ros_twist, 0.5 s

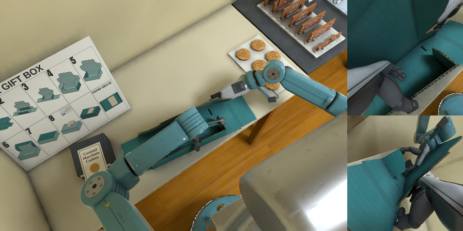R 484 -130 16, 38 28 -88, 2 95 30, 20, tips 16 21 107, 17 68 107, 6 44 74. L 390 35 34, -36 -1 -93, -93 -1 36, 68, tips 15 -7 124, 19 -91 124, 4 -90 125. Base. Camera 130 179 900, 39 -14 -91, -47 -88 -6

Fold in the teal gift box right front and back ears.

right_twist: {linear: {x: 0.043, y: 0.035, z: -0.003}, angular: {x: 0.09, y: 0.00, z: -0.22}}
right_gripper: {position: 0.025}
right_thumb: {thumb_x: 0.002, thumb_y: 0.004, thumb_z: -0.002}
right_index: {index_x: 0.000, index_y: 0.010, index_z: 0.002}
right_middle: {middle_x: 0.000, middle_y: 0.000, middle_z: 0.000}
left_twist: {linear: {x: 0.000, y: 0.000, z: 0.000}, angular: {x: 0.00, y: 0.00, z: 0.00}}
left_gripper: {position: 0.080}
left_thumb: {thumb_x: 0.001, thumb_y: 0.002, thumb_z: 0.002}
left_index: {index_x: 0.004, index_y: 0.006, index_z: 0.004}
left_middle: {middle_x: -0.001, middle_y: 0.005, middle_z: 0.001}
cmd_vel: {linear: {x: -0.001, y: 0.001}, angular: {z: 0.003}}
